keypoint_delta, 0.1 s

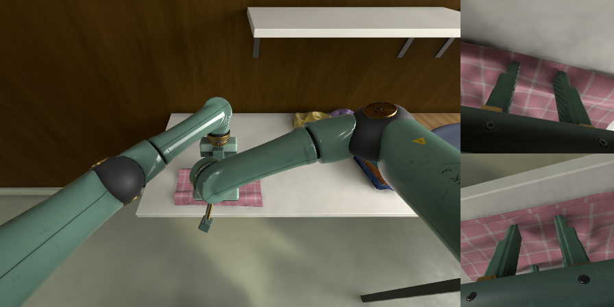R -35 501 275, 0 94 34, -100 0 0, 39. L -35 503 376, 0 98 -21, 100 0 0, 40. Base. Head 0 48. Camera 1280, 0 74 67, 100 0 0

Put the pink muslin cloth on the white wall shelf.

R500505501 L500505499
